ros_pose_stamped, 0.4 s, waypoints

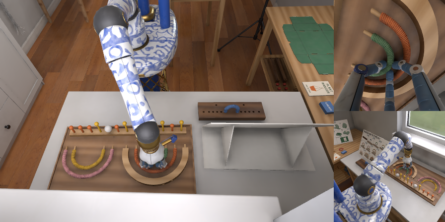R 597 130 25, -3 0 -100, 100 3 -3, 14, tips 0 -16 147, 12 8 145, -12 8 145. Base. Camera 939 229 836, -59 -6 -81, -4 100 -4
pose: {position: {x: 0.5971, y: 0.1302, z: 0.0245}, orientation: {x: -0.695, y: -0.719, z: 0.012, w: 0.011}}
gripper: {position: 0.0140}
thumb: {thumb_x: 0.0000, thumb_y: -0.0159, thumb_z: 0.1466}
index: {index_x: 0.0119, index_y: 0.0080, index_z: 0.1452}
middle: {middle_x: -0.0122, middle_y: 0.0082, middle_z: 0.1452}
base: {forward: 0.0000, left: 0.0000, turn_left: 0.000}

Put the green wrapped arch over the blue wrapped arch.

pose: {position: {x: 0.5767, y: 0.1412, z: 0.0833}, orientation: {x: -0.694, y: -0.720, z: 0.011, w: 0.008}}
gripper: {position: 0.0000}
thumb: {thumb_x: 0.0000, thumb_y: -0.0048, thumb_z: 0.1415}
index: {index_x: 0.0049, index_y: -0.0010, index_z: 0.1403}
middle: {middle_x: -0.0052, middle_y: -0.0008, middle_z: 0.1402}
base: {forward: 0.0001, left: -0.0001, turn_left: 0.000}
